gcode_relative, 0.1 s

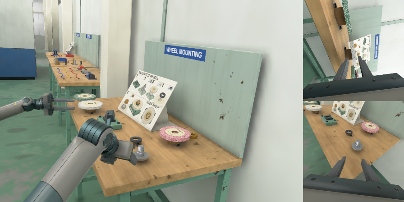R 646 -415 69, 64 40 -65, 54 -84 2, 64. L 777 344 46, 87 -49 0, 0 0 100, 38. Base. Camera 211 -1017 490, 64 72 -26, 76 -65 7

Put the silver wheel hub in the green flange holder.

T1 G91 G1 X17.5 Y3.4 Z2.9 A-1.0 B1.5 C3.1 S63.6
